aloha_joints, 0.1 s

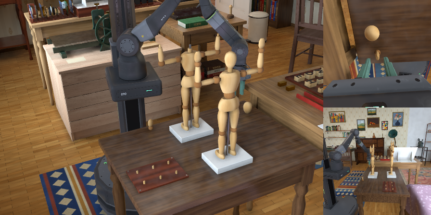R joints -67 55 82 0 43 54, 334 467 818, 0 0 -100, 22 -98 0, 35. Torso joints 466. Base. Camera 1894 -256 1638, -87 19 -46, 24 97 -5
[-1.161, 0.960, 1.423, -0.003, 0.754, 0.944, 0.31, 0.466, 0.000, 0.000, 0.000]

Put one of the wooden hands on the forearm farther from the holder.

[-1.161, 0.967, 1.422, -0.003, 0.748, 0.944, 0.31, 0.466, 0.000, 0.000, 0.000]
